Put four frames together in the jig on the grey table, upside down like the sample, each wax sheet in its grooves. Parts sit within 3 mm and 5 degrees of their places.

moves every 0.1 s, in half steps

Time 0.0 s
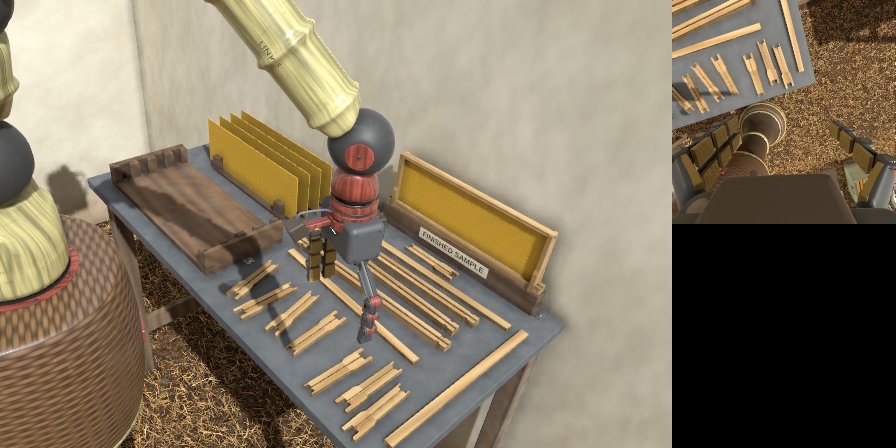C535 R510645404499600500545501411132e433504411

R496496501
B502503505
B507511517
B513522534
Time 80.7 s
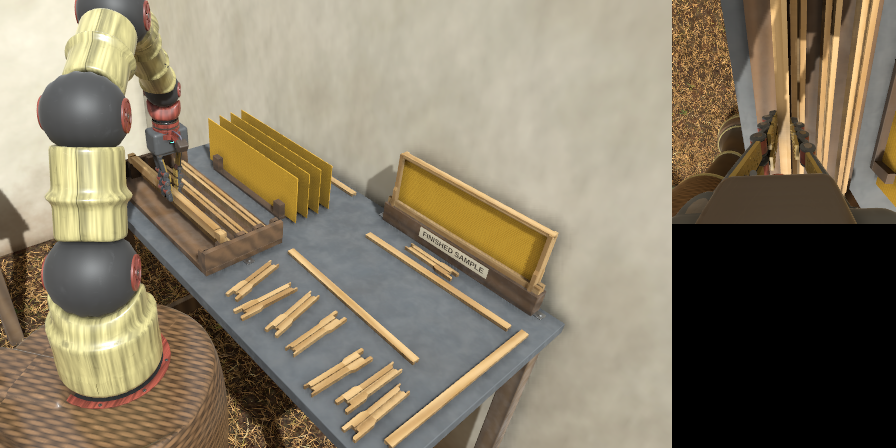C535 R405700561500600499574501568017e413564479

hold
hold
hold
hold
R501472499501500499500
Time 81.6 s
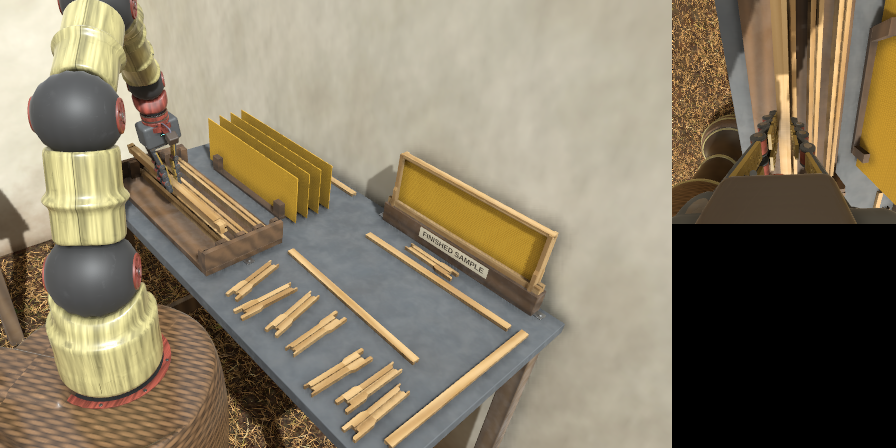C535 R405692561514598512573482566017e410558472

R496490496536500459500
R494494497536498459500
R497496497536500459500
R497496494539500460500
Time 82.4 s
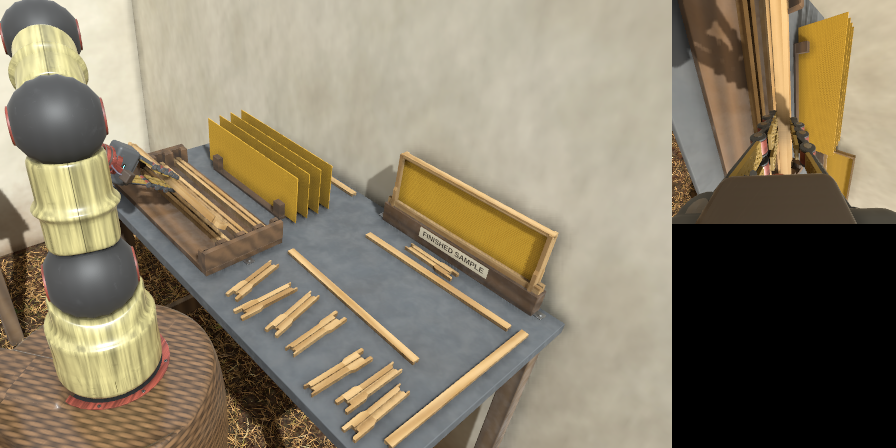C535 R404692560563555555540416538017e392570462

R499508499539498460500
R499508496540500458500
R497508494539500460500
R497510494534498464500
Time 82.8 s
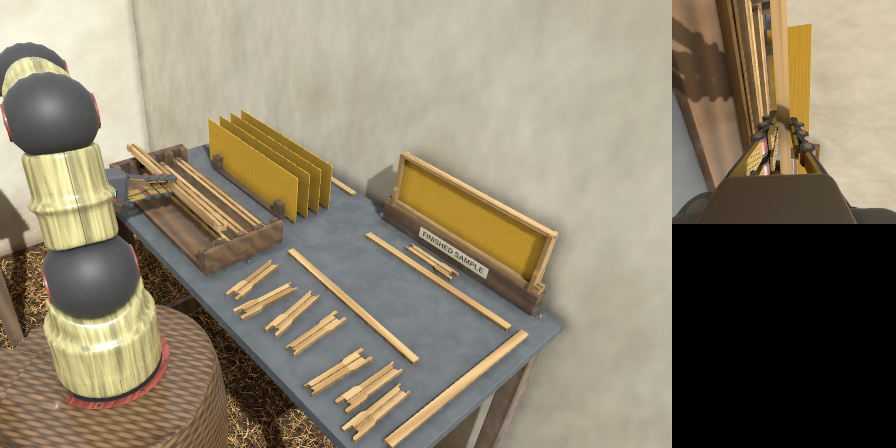C535 R403694560573518566513402512017e382589467

R500510494529498469500
R501518496519500479500
R501522496509500489500
R501514496504500496500
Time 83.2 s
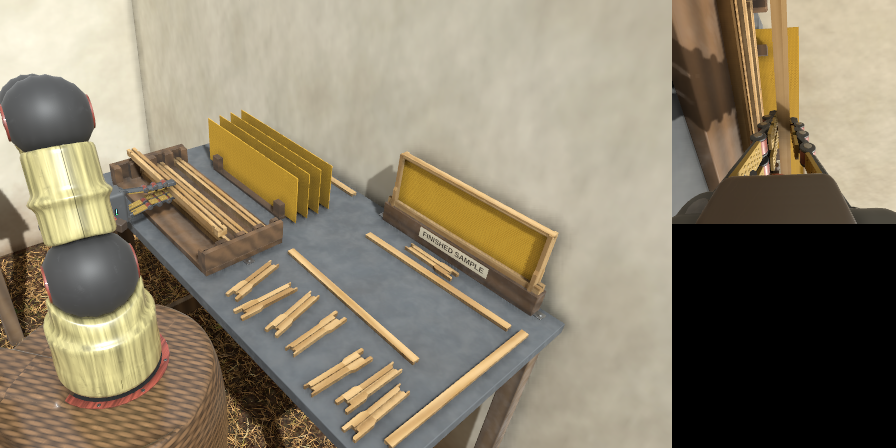C535 R403699560574501567500400501017e377604472

hold
hold
hold
hold
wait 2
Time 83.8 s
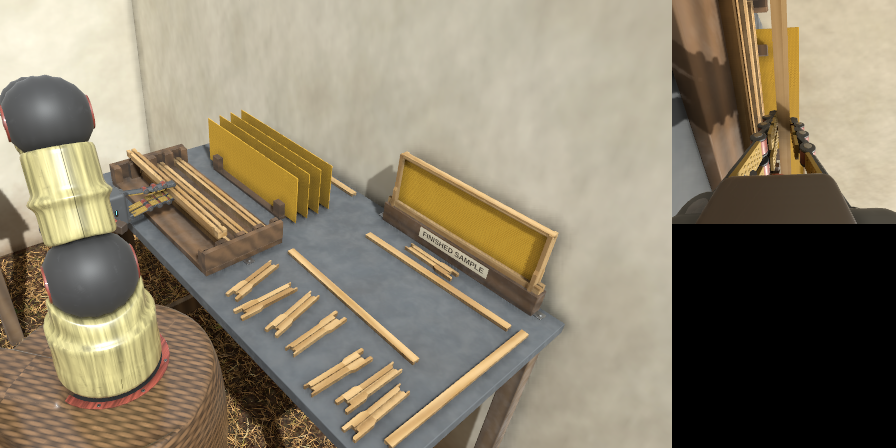C535 R403699560574500567500400501017e377605472

hold
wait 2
R501500499
R501506499
R501508499
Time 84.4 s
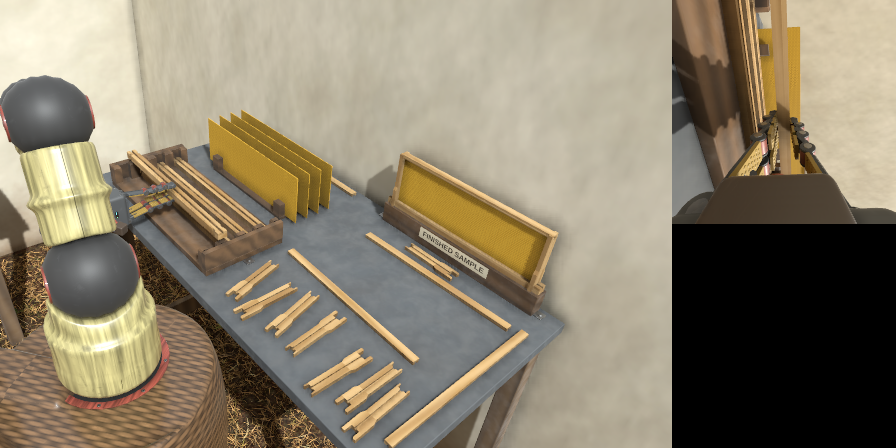C535 R403701560574500567500400501017e377606473

R501506499
R503504497
R503504497
R501504499
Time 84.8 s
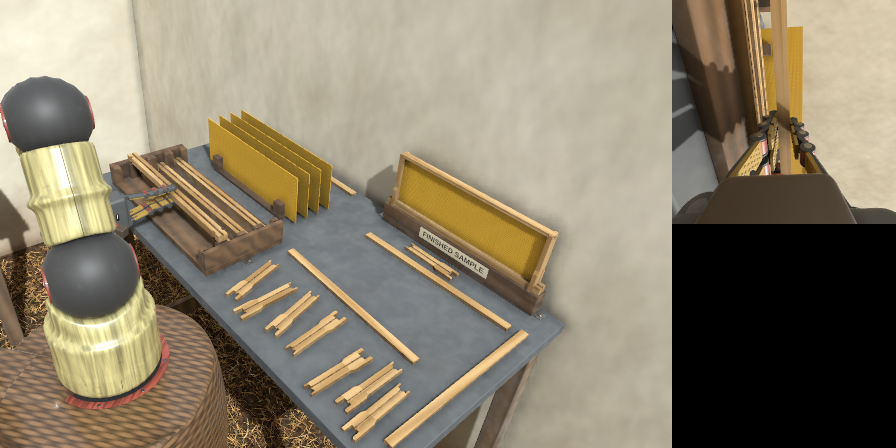C535 R403702560574500567500400501017e377607473

R501502499
R500500497
R501500496
R503502497
